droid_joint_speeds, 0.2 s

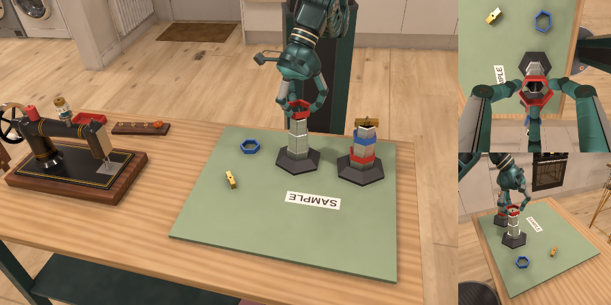R joints 21 1 127 -18 -91 -158, 378 -150 191, 0 0 -100, -65 76 0, 51, tips 0 -33 152, 30 17 152, -29 17 152. Torso joints 795. Base. Camera 1161 -284 713, -77 -5 -64, 3 99 -11

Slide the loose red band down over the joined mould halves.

[0.01, -0.19, -0.35, 0.01, 0.52, 0.14, 0.76, 0.000, 0.000, 0.000, 0.000, 0.000, 0.000, 0.000, 0.000, 0.000, 0.000, 0.000, 0.000, 0.00]
